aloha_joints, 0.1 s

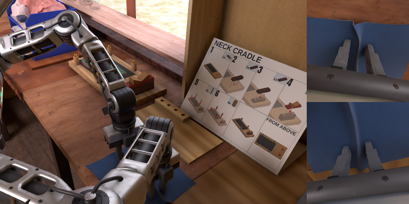R joints 97 54 -105 105 -89 80 -53, 435 -243 902, 0 0 -100, 97 24 0, 29. L joints 110 -9 -121 81 -62 62 172, 399 -91 902, 0 0 -100, 100 8 0, 29. Torso joints 392. Base. Camera 227 -686 1517, 33 76 -56, 92 -40 1
[1.928, -0.159, -2.108, 1.422, -1.076, 1.079, 3.010, 0.26, 1.687, 0.937, -1.835, 1.835, -1.550, 1.388, -0.927, 0.26, 0.392, 0.000, 0.000, 0.000]

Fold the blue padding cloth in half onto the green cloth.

[1.922, -0.160, -2.113, 1.421, -1.080, 1.074, 3.010, 0.24, 1.682, 0.937, -1.837, 1.832, -1.554, 1.382, -0.930, 0.24, 0.391, 0.000, 0.000, 0.000]
